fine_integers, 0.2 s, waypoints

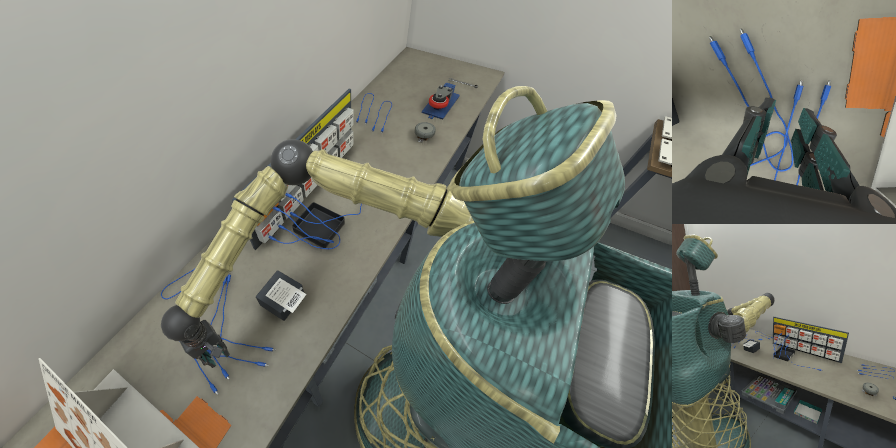R 634 294 892, -7 1 -100, 34 94 -1, 34. Base. Camera 147 337 1912, 33 -49 -81, -86 -51 -4
63362,29423,89155,-5236,-30298,-11,3375,0,0,0

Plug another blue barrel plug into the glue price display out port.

63059,32028,87633,-4582,-30491,-121,3375,3,0,6
